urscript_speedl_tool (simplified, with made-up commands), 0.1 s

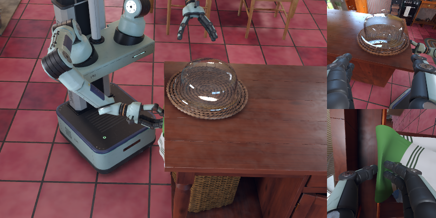R 53 1258 1301, 98 8 -17, -8 100 0, 13, tips 0 -20 176, 15 15 176, -15 17 177. L 210 1032 1662, 14 53 -84, -97 -11 -23, 152, tips 0 92 177, 15 -91 178, -15 -91 178. Camera 2022, 3 68 73, 100 -4 0

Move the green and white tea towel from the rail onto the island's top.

right: speedl(in_tool([0.000, 0.000, 0.000, 0.00, 0.00, 0.00]), a=5)
right: rq_move(255)
right: set_thumb([0.000, 0.000, 0.000])
right: set_index([0.000, 0.000, 0.000])
right: set_middle([0.000, 0.000, 0.000])
left: speedl(in_tool([0.000, 0.000, 0.000, 0.00, 0.00, 0.00]), a=5)
left: rq_move(0)
left: set_thumb([0.000, 0.000, 0.000])
left: set_index([0.000, 0.000, 0.000])
left: set_middle([0.000, 0.000, 0.000])
